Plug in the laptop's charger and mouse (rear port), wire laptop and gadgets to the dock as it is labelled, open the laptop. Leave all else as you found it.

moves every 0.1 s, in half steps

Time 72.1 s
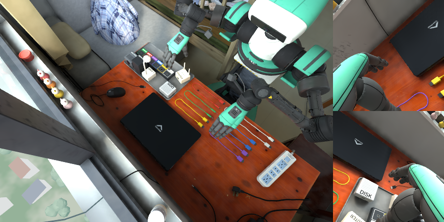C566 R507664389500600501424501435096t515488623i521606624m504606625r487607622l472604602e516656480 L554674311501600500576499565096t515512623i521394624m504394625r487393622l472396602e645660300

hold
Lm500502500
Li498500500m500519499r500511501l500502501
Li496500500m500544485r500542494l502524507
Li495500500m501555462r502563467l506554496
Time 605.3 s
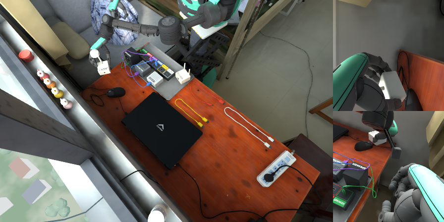C566 R427672472534590472434501425013t517527606i517567608m506543574r490540566l478539559e453666576 L403684405515582444596502529055t516486624i522416625m504416625r488420622l473422609e497633406

R515520479499496497500 L515470500527476515500
R516520476497496497500 L515484500527476515500
R516520476 L516488501527476515500
R516522476497498497500 L516492501527478515500
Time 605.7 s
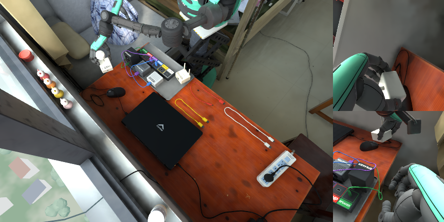C566 R430677468536589471436501423013t517527606i517567608m506543574r490540566l478539559e453670574 L406680405514592464589505546055t516486624i522416625m504416625r488420622l473422609e500632401

R517522474497496497500 L517494499527478515500
R517524474 L515496498527476515500
R517522474496498499500 L515496500527476515500
R515520478497498497500 L516498501527476513500
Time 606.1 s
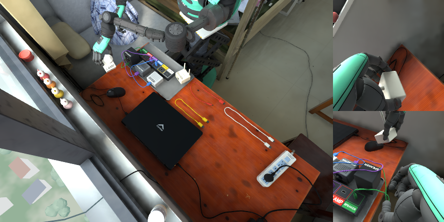C566 R433681463538588471438501422013t517527606i517567608m506543574r490540566l478539559e454673570 L409680406508598482580504560055t516486624i522417625m504416625r488420622l473422609e504634396

R515520479497496497500 L519498500527476513500
R512516483 L517496499526474512500
R509512486498498499500 L517498499526474512500t505444475i498535491m501521496r500510498
R508510488 L516498501526474510500
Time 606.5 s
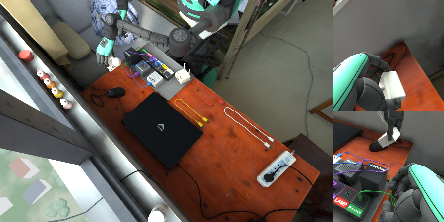C566 R436685458541586470440500420013t517527606i517567608m506543574r490540566l478539559e454676568 L412680407498600505566497575055t516486624i521416625m505416625r487420622l473422609e509637391

R507510490499498497500 L517498499526474510500
R506506494 L516500501526474510500
R503502497 L516500501526474510500
L516500501527472508500
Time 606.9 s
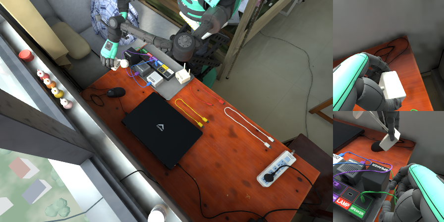C566 R437687456542586470441500420013t517527606i517567608m506543574r490540566l478539559e454677567 L415680408487597523551487585055t516486624i520416625m505416626r487420622l473422609e513640387

L518500502527472508500
L518500502525472508500e521524488
L516500501525474506500
L517500499525472506500
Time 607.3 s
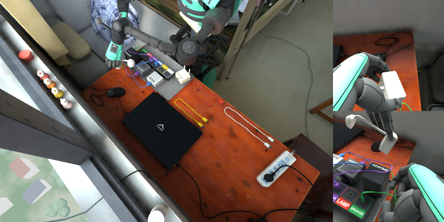C566 R437687456542586470441500420013t517527606i517567608m506543574r490540566l478539559e454677567 L418680409475590537534472590055t516486624i520416625m505416626r487420622l473422609e518645385

L516500501525472506500
L516500501526472504500
L516500503528472505500
L518500503526472504500
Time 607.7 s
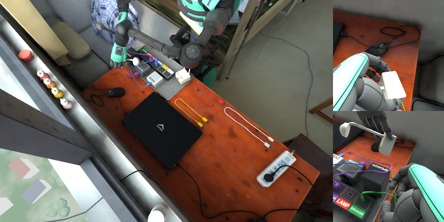C566 R437687456542586469441500420013t517527606i517567608m506543574r490540566l478539559e454677567 L421680409464582545518459589055t516486624i520416625m505416626r487420622l473422609e522648383

L518502503526472504500
L516500503526470504500
L516500503527470502500
L518500503525472499500
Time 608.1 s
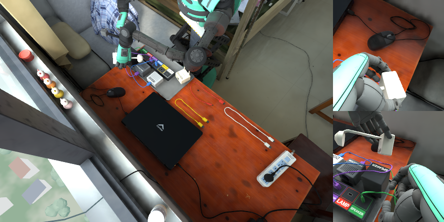C566 R437687456542586470441500420013t517527606i517567608m506543574r490540566l478539559e454677567 L424681410450570551499440580055t516486624i520416625m505416626r487420622l473422609e526652381

L518502503525472499500
L517502505525470501500
L516500503525470499500
L516500503525472499500
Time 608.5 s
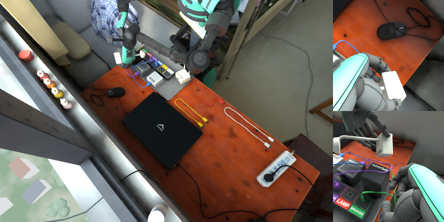C566 R437687456542586470441500420013t517527606i517567608m506543574r490540566l478539559e454677567 L427681411438560550483427566055t516486624i520416625m505416626r487420622l473422609e530655380

L515500505525472499500
L517502507528470498500
L517502505526470498500
L515500505526472498500
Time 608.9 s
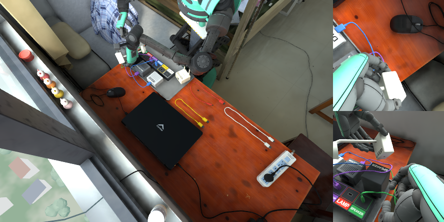C566 R437687456542586470441500420013t517527606i517567608m506543574r490540566l478539559e454677567 L429681412429552547472418549055t516486624i520416625m505416626r487420622l473422609e534658380

L515500505526472496500
L515500505526470496500
L517500507526470496500
L515500507526472496500
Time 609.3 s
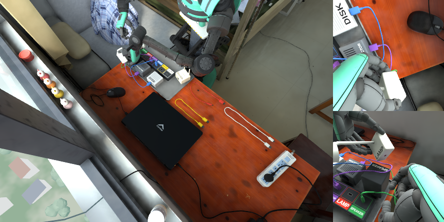C566 R437687456542586470441500420013t517527606i517567608m506543574r490540566l478539559e454677567 L432681413420545538460411522055t516486624i520416625m505416626r487420622l473422609e537661380

L515500507525472495500
L515500505525472493500
L515498507527472494500
L515498507527472494500
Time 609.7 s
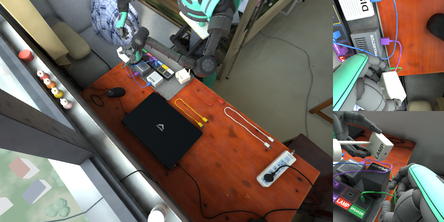C566 R437687456542586470441500420013t517527606i517567608m506543574r490540566l478539559e454677567 L435681414414542529455411497055t516486624i520416625m505416626r487420622l473422609e540664380

L515500507526472491500
L513498504526472491500
L513498506526472491500m500521495
L513498506526472491500
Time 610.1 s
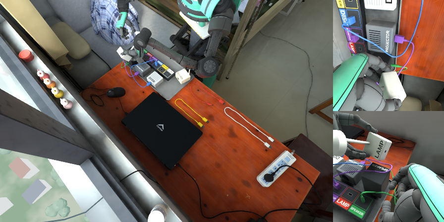C566 R437687456542586470441500420013t517527606i517567608m506543574r490540566l478539559e454677567 L438682415412543518453417471055t516486624i520416625m505416626r487420622l473422609e542666380

L515500507526472489500
L513498506526472489500
L513498506526474491500
L513496506528474492500
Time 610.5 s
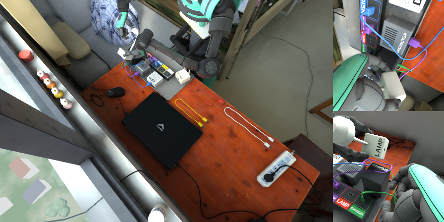C566 R437687456542586470441500420013t517527606i517567608m506543574r490540566l478539559e454677567 L440682416412547509456428447055t516486624i520416625m504416626r487420622l473422609e544668381

L513498506528474490500
L513498506526474489500
L513498506526474489500
L513496506526472489500
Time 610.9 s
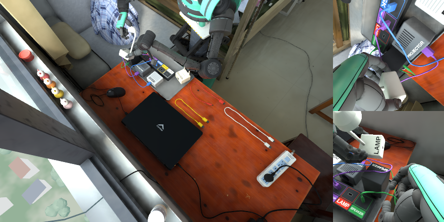C566 R437687456542586470441500420013t517527606i517567608m506543574r490540566l478539559e454677567 L443682416415553501463443426055t516486624i520416625m504416626r487420622l473422609e547670382

L513496506526474489500
L511498504526474489500
L511498504527474487500
L511498505527474487500
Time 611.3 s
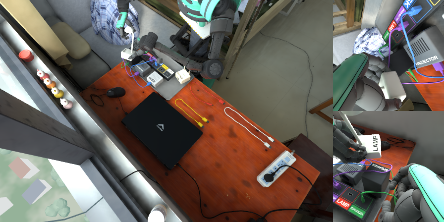C566 R437687456542586470441500420013t517527606i517567608m506543574r490540566l478539559e454677567 L445682417421561496476462411055t516486624i520416625m504416626r487421622l473422609e550672382

L511496504526474489500
L511496504526474489500
L513496504527476487500
L511496504527476487500t503444475i500535491
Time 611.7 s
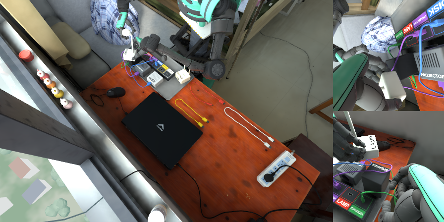C566 R437687456542586470441500420013t517527606i517567608m506543574r490540566l478539559e454677567 L448682418427569494491482402055t517486624i520416625m504416626r487421622l473422609e553673383

L511498504526476489500
L510498503521480492500
L507498504514484494500
L504496501508492496500
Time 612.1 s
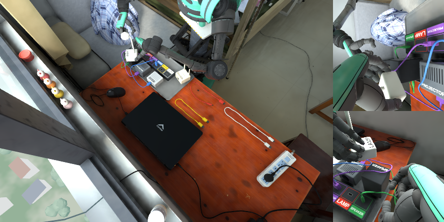C566 R437687456542586470441500420013t517527606i517567608m506543574r490540566l478539559e454677567 L450682419433574495504496400055t517486624i520416625m504416626r487421622l473422609e556675383

hold
hold
hold
B500502501
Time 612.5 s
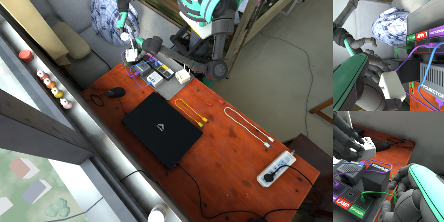C566 R437687456542586470441500420013t517527606i517567608m506543574r490540566l478539559e454677567 L450682419434575495506498400055t517486624i520416625m504416626r487421622l473422609e556675383

B499506502
Lt502444475 B497511503
B495517505
B493523507
